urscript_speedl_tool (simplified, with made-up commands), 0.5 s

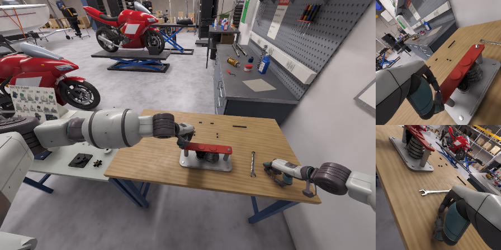R 451 669 285, 0 100 0, -41 0 91, 11, tips 24 36 134, 26 80 135, 9 55 93. L -9 548 420, 1 100 1, -52 1 -85, 1, tips 25 -40 135, 27 -68 135, 9 -56 78. Base. Camera 670, 0 70 72, 100 0 0

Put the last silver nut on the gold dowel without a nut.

right: speedl(in_tool([0.000, 0.000, 0.000, 0.00, 0.00, 0.00]), a=5)
right: rq_move(231)
right: set_thumb([0.000, 0.000, 0.000])
right: set_index([0.000, 0.000, 0.000])
right: set_middle([0.000, 0.000, 0.000])
left: speedl(in_tool([0.001, 0.003, 0.002, 0.00, 0.00, 0.00]), a=5)
left: rq_move(255)
left: set_thumb([0.000, 0.000, 0.000])
left: set_index([0.000, 0.000, 0.000])
left: set_middle([0.000, 0.000, 0.000])
set_base([0.000, 0.000, 0.000])
